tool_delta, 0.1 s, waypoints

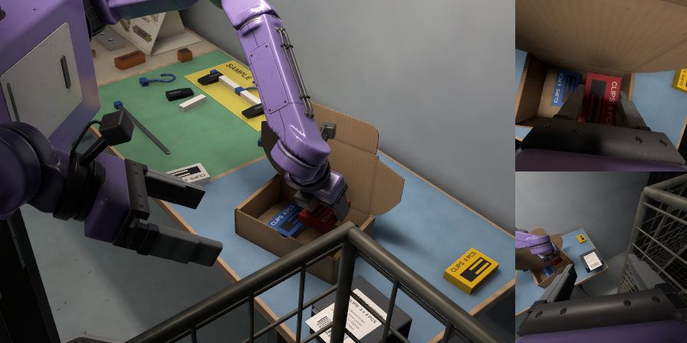R -63 448 499, 85 50 18, 25 -7 -97, 94. L 133 727 857, 30 87 40, 80 0 -60, 58. Base. Camera 1632, 0 60 80, 100 -1 0

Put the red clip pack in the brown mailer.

R500500499 L488502546500500500499 B501500500
